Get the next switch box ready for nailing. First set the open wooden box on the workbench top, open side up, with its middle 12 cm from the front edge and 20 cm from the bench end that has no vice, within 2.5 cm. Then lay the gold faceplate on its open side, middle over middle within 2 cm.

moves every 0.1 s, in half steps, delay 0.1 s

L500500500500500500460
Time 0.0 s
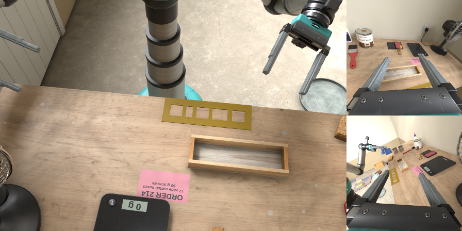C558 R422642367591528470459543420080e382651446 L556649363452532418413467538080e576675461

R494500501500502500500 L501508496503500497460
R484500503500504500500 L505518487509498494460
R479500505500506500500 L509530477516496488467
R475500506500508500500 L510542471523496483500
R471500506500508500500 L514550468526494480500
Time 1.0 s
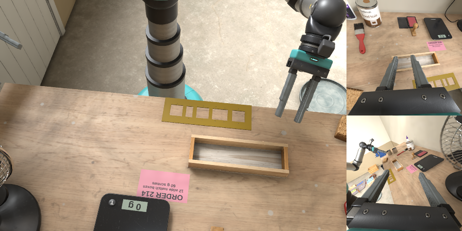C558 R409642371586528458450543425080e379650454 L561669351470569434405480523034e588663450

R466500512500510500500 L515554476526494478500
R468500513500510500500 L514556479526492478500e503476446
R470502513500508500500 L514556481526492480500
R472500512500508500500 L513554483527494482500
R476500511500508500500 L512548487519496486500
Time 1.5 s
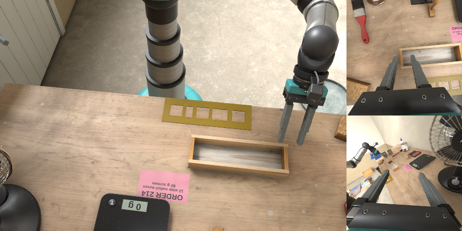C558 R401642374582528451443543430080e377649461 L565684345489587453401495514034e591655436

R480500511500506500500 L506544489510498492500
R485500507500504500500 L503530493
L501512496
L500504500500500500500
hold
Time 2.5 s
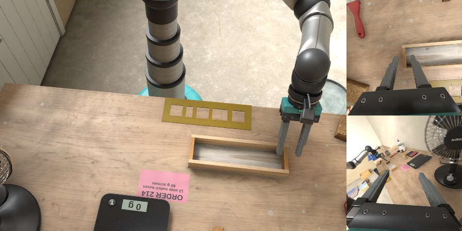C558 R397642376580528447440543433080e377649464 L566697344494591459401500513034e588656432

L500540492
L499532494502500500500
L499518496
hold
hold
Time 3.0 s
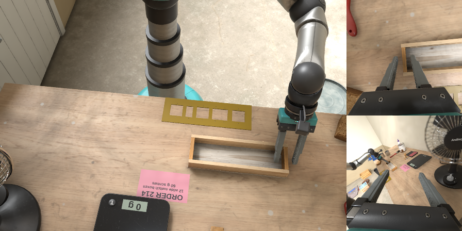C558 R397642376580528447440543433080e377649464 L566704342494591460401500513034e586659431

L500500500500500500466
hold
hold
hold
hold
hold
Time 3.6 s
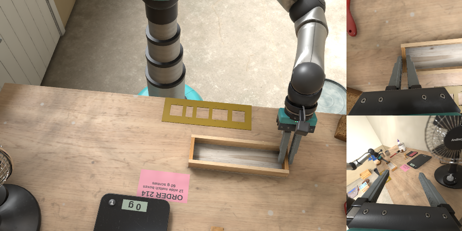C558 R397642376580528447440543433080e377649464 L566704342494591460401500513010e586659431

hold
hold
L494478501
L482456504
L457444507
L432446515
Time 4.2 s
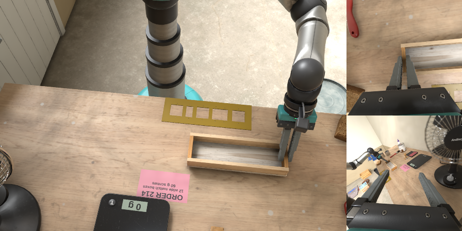C558 R397642376580528447440543433080e377649464 L565700343495591460401500513009e586658431

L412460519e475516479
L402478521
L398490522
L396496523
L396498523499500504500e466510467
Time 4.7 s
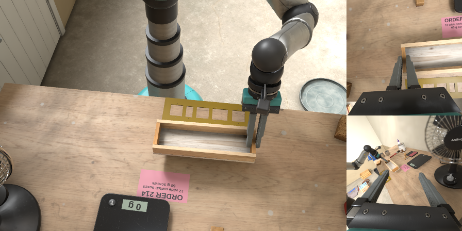C558 R397642376580528447440543433080e377649464 L539691349496591460401501513009e577663422

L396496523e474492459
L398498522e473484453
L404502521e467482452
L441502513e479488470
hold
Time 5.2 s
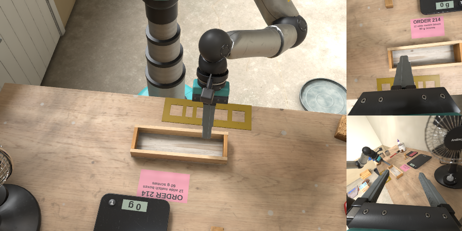C558 R397642376580528447440543433080e377649464 L514690354495591459401500513000e570660413

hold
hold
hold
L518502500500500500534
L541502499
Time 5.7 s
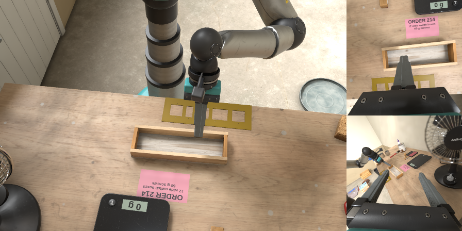C558 R397642376580528447440543433080e377649464 L511690355494591459401500513000e570660411

L559502499500498500500
L569504499
L561504499
L547504498500498498500
L524502499
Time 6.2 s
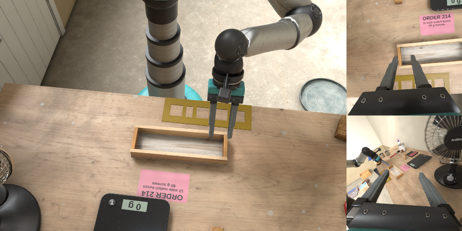C558 R397642376580528447440543432080e377649464 L526691355495591459401499512034e581655419

L508500498
hold
L500500500
L500502500
L499518496
L498534492
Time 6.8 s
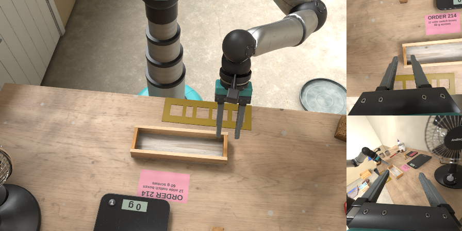C558 R397642376580528447440543433080e377649464 L529692354496591459401500511034e583655421

L498544490
L500546490
L500538492
L499526494
L499514496
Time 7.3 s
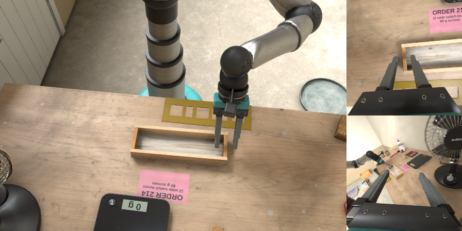C558 R397642376580528447440543433080e377649464 L529703352496591459401500511034e581658422

hold
hold
hold
L500500500500500500466
hold
hold
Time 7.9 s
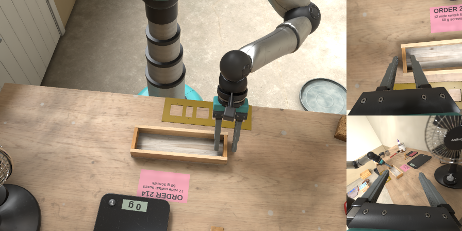C558 R397642376580528447440543433080e377649464 L529704351496591459401500511024e581658422

hold
hold
hold
hold
hold
L496478501
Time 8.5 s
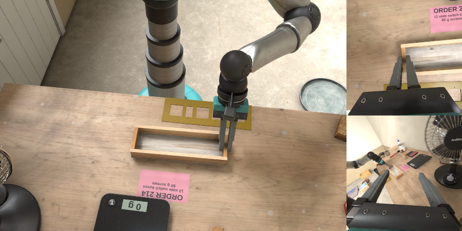C558 R397642376580528447440543433080e377649464 L529704351495591459401500511009e581658422

L486456503
L459444507
L434446515
L414460519
L404476519e444502449
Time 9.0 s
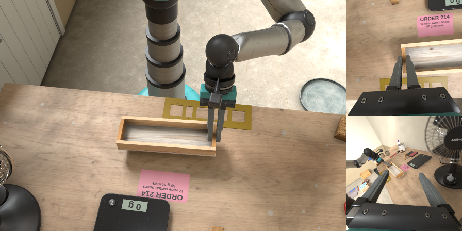C558 R397642376580528447440543433080e377649464 L516691354497591459401501511009e572659413

L400488520e449484444
L400494522501500504500e447474444
L398496522e443472445
L398498520e435468447
L398500520e430464450
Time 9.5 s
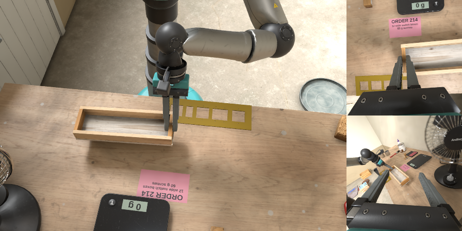C558 R397642376580528447440543433080e377649464 L491690360496591459401501511009e559655401

L400500522e427460455
L400500522e420462462
L400502522501502504500e415474476
L398506522e413476484
L400510522e410484493
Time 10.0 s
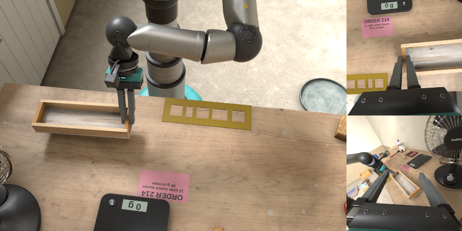C558 R397642376580528447440543433080e377649464 L461691367496591460401501512009e532644389

L410524518
L422540517
L447546512
L471544506
L488536503
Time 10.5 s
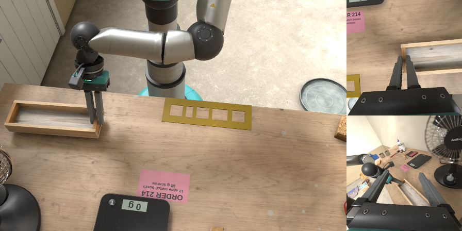C558 R397642376580528447440543433080e377649464 L444699370496591460401501512009e515646391

L496526501
L498514502
L502508502500500498500
hold
hold
L502504502500500498523
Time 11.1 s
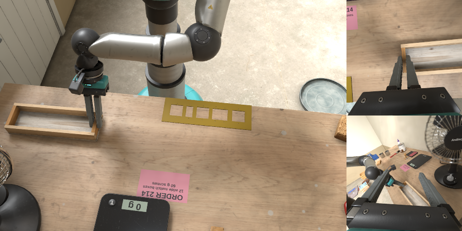C558 R397642376580528447440543433080e377649464 L443703371495591459401500512009e514648393

L502500500
L502498500500500500500
L502494500
L500474500
L502450500
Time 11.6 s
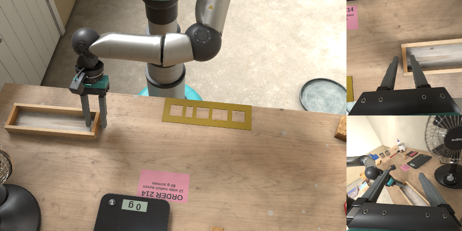C558 R397642376580528447440543433080e377649464 L443702371495591459401500512032e514648393

L522434497
L550432495
L578456493502500500500
L598484491
L608498490502500500500
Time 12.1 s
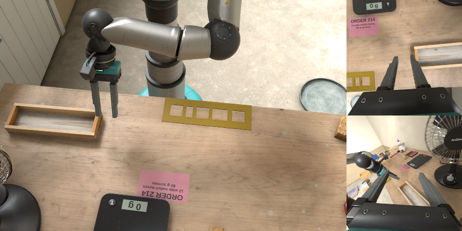C558 R397642376580528447440543432080e377649464 L459688369495591460401500512032e530642388

L609502492504500499500
L608502499
L609502503
L608504509502502500500
L608506517504502499500
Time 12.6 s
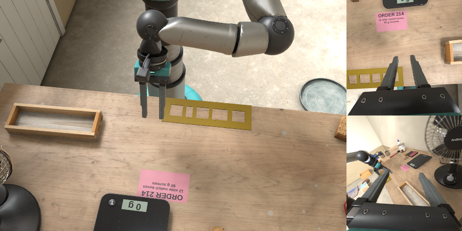C558 R397642376580528447440543432080e377649464 L486688368495592461401500513032e554642392

L606506528
L603506533502500498500
L602510535503500497500
L602514535504500499500
L601520531
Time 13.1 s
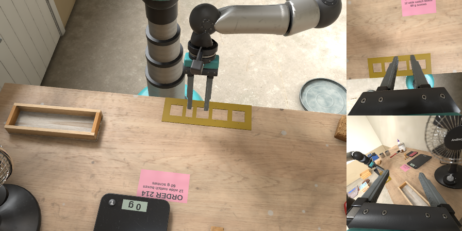C558 R397642376580528447440543432080e377649464 L515691376495593464401500514032e582637408

L596526526
L577526516
L555520508
L529512502502500498500
hold
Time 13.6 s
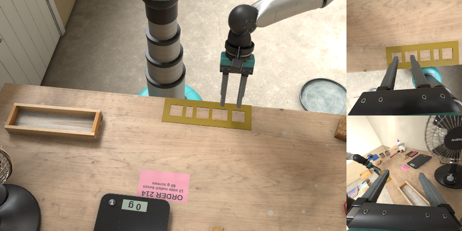C558 R397642376580528447440543432080e377649464 L535697381495593464401500514032e599628431

L500500500500500500500
hold
hold
L500518498
L499534494
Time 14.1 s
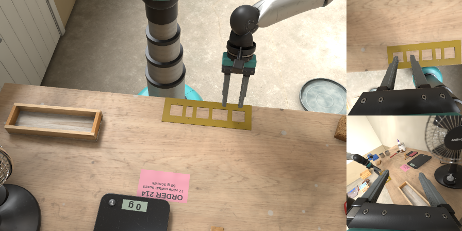C558 R397642376580528447440543433080e377649464 L535697381495593464401500514032e599628431

L498540492
L500540492
L501534494e494506489
L499524496e494504491
L499512496
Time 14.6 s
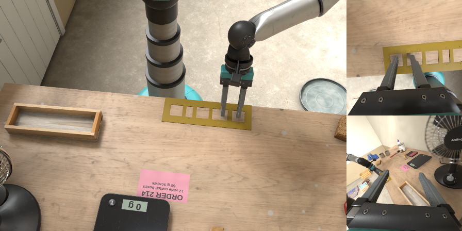C558 R397642376580528447440543433080e377649464 L535708379495593464401500514032e597632428

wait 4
L500506500
hold
hold
L502506500502500500468
hold
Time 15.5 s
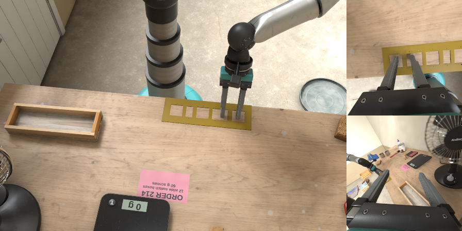C558 R397642376580528447440543433080e377649464 L535708379494593464401499514028e597632428

L504506499
hold
hold
hold
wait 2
L502482500
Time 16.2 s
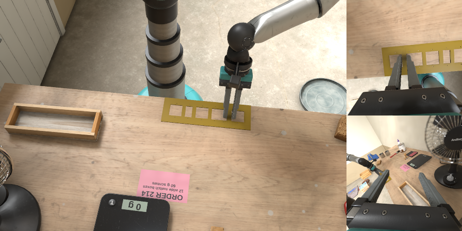C558 R397642376580528447440543432080e377649464 L534708379494593465401499514012e597632428

L493456497
L470432492
L444426490
L422442482500498500500
L405464478
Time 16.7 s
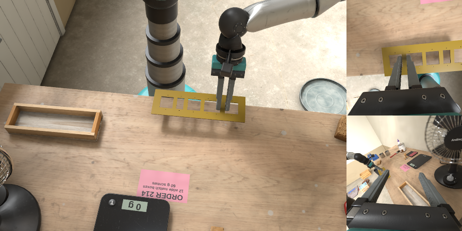C558 R397642376580528447440543433080e377649464 L527694377495593465401500514012e595631423

L396482476e416530406
L394492476
L394496476
L393496479
L392498483
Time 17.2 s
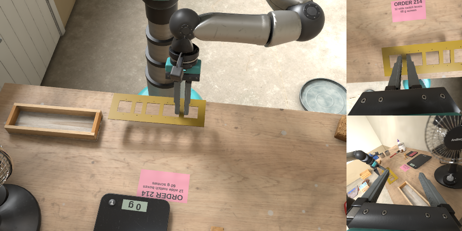C558 R397642376580528447440543433080e377649464 L495690371496594465401501513012e566641397

L393500487498500502500
L392500491
L390500495
L391502499500500500500e392496483
L392502503
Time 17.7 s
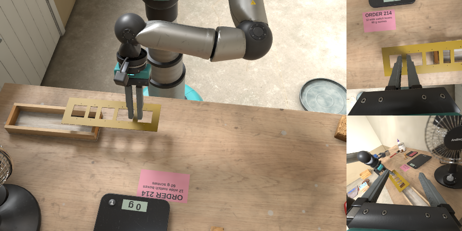C558 R397642376580528447440543433080e377649464 L466690369496594465401501513012e536643388

L393502507
L393506509498500502500
L393512509
L399518508
L423528505
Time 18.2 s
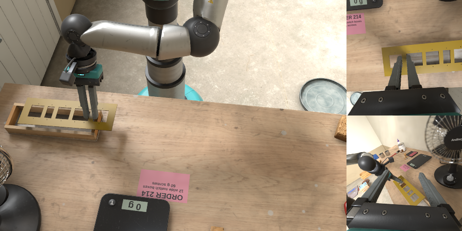C558 R397642376580528447440543433080e377649464 L439692371496593465401500512012e513642391

L449534503
L473532500
L488526501
L496516501500500500500
hold
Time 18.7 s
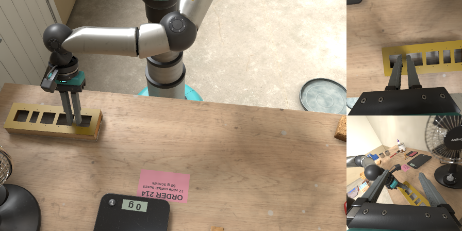C558 R397642376580528447440543433080e377649464 L429699372495593464401500512012e500643396

L500508500
hold
L500508500502500500530
L500504500
L500500500
hold
L500492500
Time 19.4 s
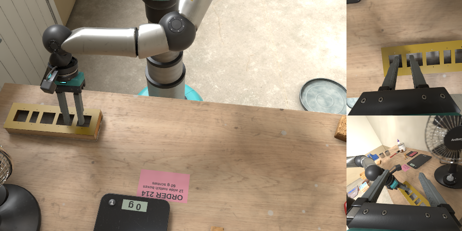C558 R397642376580528447440543433080e377649464 L429699372496593465401500512032e500643396

L502474500
L506450499
L526432496
L550426495
L574434492
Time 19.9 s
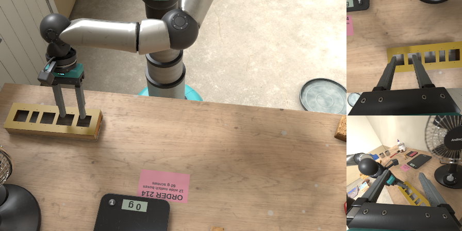C558 R397642376580528447440543432080e377649464 L431689371496593464401500512042e502639394

L584450490e579468466
L574466492e572468474
L556476494e556476484
L528488498e529484492
hold
